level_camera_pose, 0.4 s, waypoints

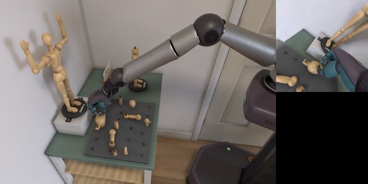R -190 652 579, 0 100 0, -99 0 15, 8, tips 15 31 125, 15 63 125, 7 44 74, -10 40 66, -21 39 60. Camera 745, -1 67 74, 100 1 0
R452663395500600500401500515008t500500500i500500500m500500500r500500500l500500500

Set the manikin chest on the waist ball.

R453664395500600500401500515005t500503499i500498500l500500499
